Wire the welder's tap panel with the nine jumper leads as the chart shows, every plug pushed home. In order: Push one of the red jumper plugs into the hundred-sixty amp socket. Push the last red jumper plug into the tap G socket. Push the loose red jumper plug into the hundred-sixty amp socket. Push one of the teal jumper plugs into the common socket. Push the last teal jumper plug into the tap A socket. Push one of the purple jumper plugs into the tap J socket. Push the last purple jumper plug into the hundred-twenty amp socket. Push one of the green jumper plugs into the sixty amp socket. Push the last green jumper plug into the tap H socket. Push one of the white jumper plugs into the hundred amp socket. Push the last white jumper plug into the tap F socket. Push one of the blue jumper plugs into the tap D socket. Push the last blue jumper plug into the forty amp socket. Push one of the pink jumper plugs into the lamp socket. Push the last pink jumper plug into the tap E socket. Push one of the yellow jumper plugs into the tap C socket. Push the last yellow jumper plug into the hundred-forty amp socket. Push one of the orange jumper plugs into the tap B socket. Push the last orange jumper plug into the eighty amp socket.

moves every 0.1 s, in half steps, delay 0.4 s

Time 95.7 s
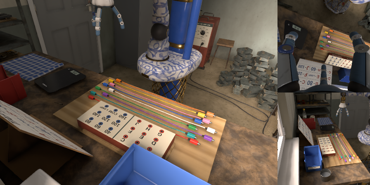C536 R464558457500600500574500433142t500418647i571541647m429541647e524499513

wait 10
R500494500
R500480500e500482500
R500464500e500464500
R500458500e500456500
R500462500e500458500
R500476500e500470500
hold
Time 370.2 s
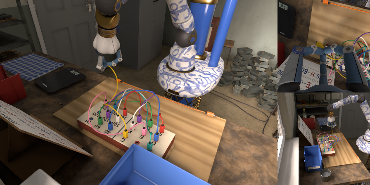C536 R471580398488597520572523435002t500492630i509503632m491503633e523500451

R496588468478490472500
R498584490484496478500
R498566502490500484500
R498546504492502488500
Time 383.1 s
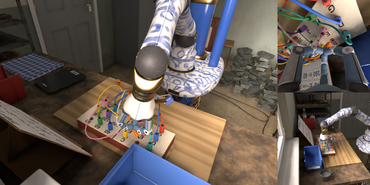C536 R500605347485598513479510403001t500491633i505503630m492506633e532521414

R490514498
R494512498
R500504496498500496500
R506498494494498492500
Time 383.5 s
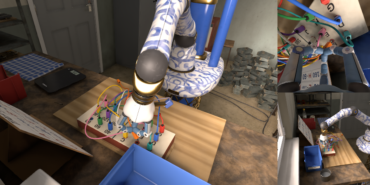C536 R499608347484598513479509403001t500491633i505503630m492506633e531523413

R510496492492498492500t500507496i495497497m509493493
R514496490492500490500t500508495i494496495m510493492
R518498488490500488500i493496495m511492491
R518500488490500488500
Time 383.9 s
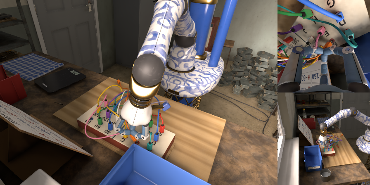C536 R498609346486598512479509403001t500491633i505503630m492506633e530524414

R518502490492500488500
R516506490492500490500
R510510494
R506512498498500496500
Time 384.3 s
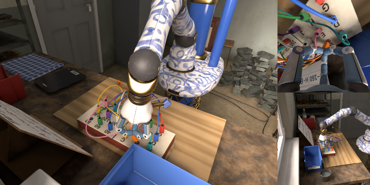C536 R500608344493600505480504402001t500491633i505503630m492506633e528522416

R506516498
R504522498
R504526498
R502524498
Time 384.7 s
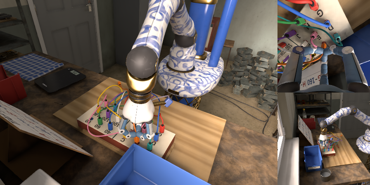C536 R503608343498600501480500402001t500491633i505503631m492506633e527522417

R502524500
hold
R502524500
hold
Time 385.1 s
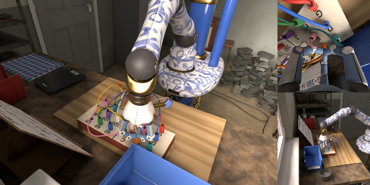C536 R503609342499600500480500402001t500491632i505503630m492506633e527522416

hold
R500510500t500508496i493496496m510492493
R500500500t500503497i498498498m506495495
R500498500t500497500i504502501m498499499
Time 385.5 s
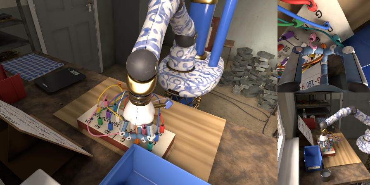C536 R503610342499600500480500402002t500491632i506504630m492507632e527522416

R502498500t500493500i508505502m494502500
R502494500t500492501i509505503m493502501
R502486500t500493501i508505503m494503501
R502470498t500495501i506503502
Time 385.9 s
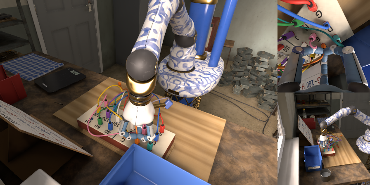C536 R503610342499600501480500402002t500491632i506503630m492506633e527522416

R506450496t500497500i505502501m499500500
R522430486i502500500
R534420484504496500500t500501500i498499500
R516422528512490500500t500502500i497499499m501500500
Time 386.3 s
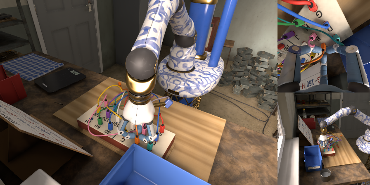C536 R503608342500600501480501402018t500483633i514509633m486508633e527521417

R488430584520484502500
R472442616524480502500t500502500
R470458622526478502500e496450562
R468474626526478502500
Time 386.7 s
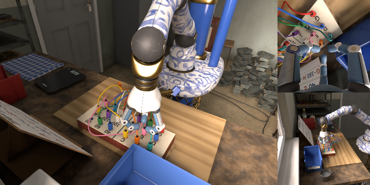C536 R508592341499600502482502402020t500481633i516509633m485508633e531517418

R466484630526478500500
R466496632528478500500
R466508630528478502500
R466520628528478502500
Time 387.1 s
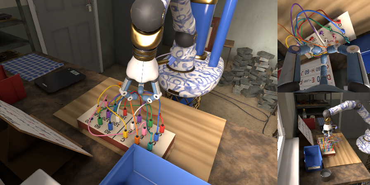C536 R501581369495598520499520402017t500484633i515509633m486508633e531505432

R468534626526478502500
R470548622526480502500
R470560618524480502500
R472570612522480502500
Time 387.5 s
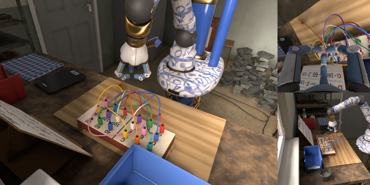C536 R494581393490593534513535407017t500484633i515509633m486508633e534497444

R474576608522482502500
R480576586518486502500
R484574562512490502500
R492564534506492502500
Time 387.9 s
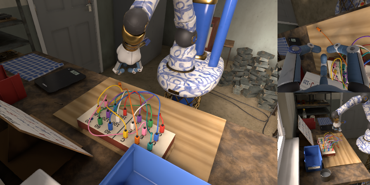C536 R487592420482586547526551418017t500484633i515509633m486508633e535495450

R498548516
R500528504
R500514502502500500500
hold
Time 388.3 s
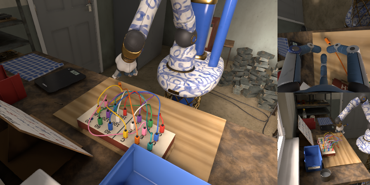C536 R483608436476580555532560427017t500484633i515509633m486508633e530498447

hold
hold
R494510502498508500500
R488520504500518500500
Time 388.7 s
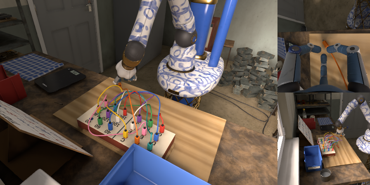C536 R483614437475579556533561428017t500484633i515509633m486508633e528500445

R486526504500522500500
R488526504500518500500
R492528506500510500500
R496530506
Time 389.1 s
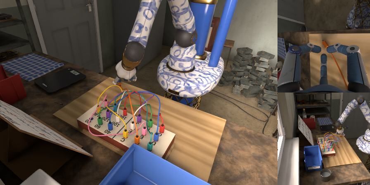C536 R482615438477580556530561426017t500484633i515509633m486508633e525502443

R498524504
R500518502
R500512500
R500508500
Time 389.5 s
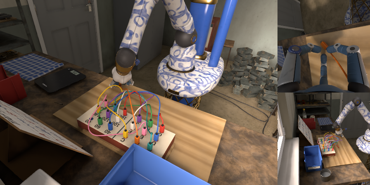C536 R480621439484579559522561424017t500484633i515509633m486508633e520507440

hold
hold
R500502502
Rm500501500
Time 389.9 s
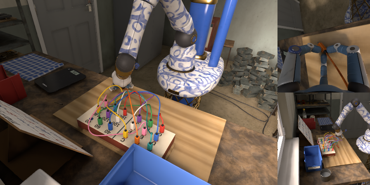C536 R480625439484579559522561424017t500484633i515508632m486508633e519508439

Rt500503500i498499501m503499500
Rt500505500i496498501m505498500
Rt500505500i496498500
Rt500505500i495498500m505498500
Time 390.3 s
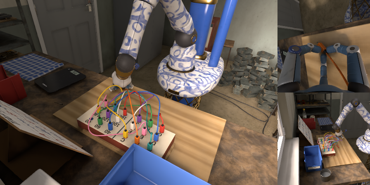C536 R480625439484579558522561424017t500484633i514508632m486508633e519508439

Rt500500499i499500499m501500500
Rt500503497i495497496m504498496
Ri494497495m505497495
Rm505497496
